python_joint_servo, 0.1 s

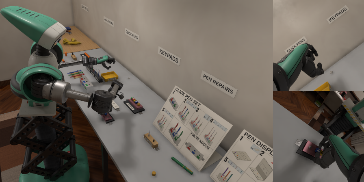R joints 85 24 -100 91 -74 95 54, 382 -64 26, 5 2 -100, -97 -22 -5, 7, tips 18 31 107, 19 60 106, 6 45 63, -10 43 56, -22 41 51. L joints -21 40 20 127 10 -18 34, 521 362 171, 75 0 -66, -66 1 -75, 16, tips 17 -25 106, 17 -68 108, 7 -44 74, -10 -40 66, -21 -39 59. Torso joints 245. Base. Camera 223 -1138 919, 27 79 -54, 95 -29 6
right.servo_j([1.485, 0.423, -1.747, 1.586, -1.298, 1.652, 0.939])
right.gripper.move(0.007)
right.move_thumb(0.018, 0.031, 0.107)
right.move_index(0.019, 0.060, 0.106)
right.move_middle(0.006, 0.045, 0.063)
right.move_ring(-0.010, 0.043, 0.056)
right.move_little(-0.022, 0.041, 0.051)
left.servo_j([-0.365, 0.698, 0.341, 2.214, 0.172, -0.320, 0.590])
left.gripper.move(0.016)
left.move_thumb(0.017, -0.025, 0.106)
left.move_index(0.017, -0.068, 0.108)
left.move_middle(0.007, -0.044, 0.074)
left.move_ring(-0.010, -0.040, 0.066)
left.move_little(-0.021, -0.039, 0.059)
torso.move(0.245)
base.move(0.000, 0.000, 0.000)

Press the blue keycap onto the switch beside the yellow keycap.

right.servo_j([1.508, 0.429, -1.735, 1.605, -1.284, 1.677, 0.949])
right.gripper.move(0.011)
right.move_thumb(0.018, 0.029, 0.107)
right.move_index(0.019, 0.062, 0.106)
right.move_middle(0.006, 0.044, 0.063)
left.servo_j([-0.364, 0.698, 0.339, 2.211, 0.171, -0.319, 0.590])
left.move_little(-0.022, -0.039, 0.059)
